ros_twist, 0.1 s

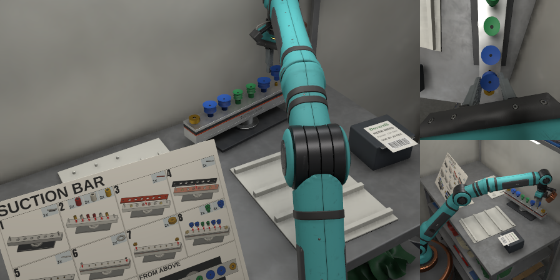R 761 -580 140, 0 1 -100, 98 20 0, 36. Base. Camera -123 393 849, 63 -51 -59, -65 -76 -4

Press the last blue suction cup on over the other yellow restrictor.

twist: {linear: {x: 0.000, y: 0.000, z: 0.000}, angular: {x: 0.00, y: 0.00, z: 0.00}}
gripper: {position: 0.026}
cmd_vel: {linear: {x: 0.000, y: 0.000}, angular: {z: 0.00}}
